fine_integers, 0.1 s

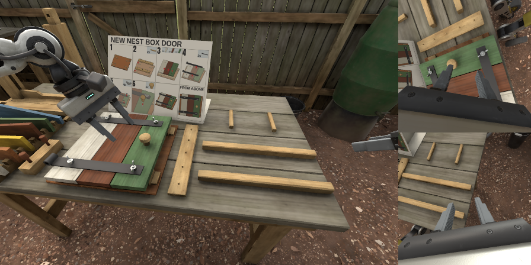R 460 -295 161, 53 32 -79, 50 -86 -1, 44. L 404 285 149, 12 -35 -93, -86 43 -27, 50. Base. Head 12 42. Camera 122 18 434, 73 16 -67, 21 -98 0
45951,-29479,16068,-27166,-7286,-9389,4442,40427,28457,14862,15313,-25972,5636,4994,0,0,0,2109,7336

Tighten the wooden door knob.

45946,-29492,16057,-27176,-7285,-9388,4442,38921,29245,16213,19536,-22243,7007,4994,15,4,4,2105,7330
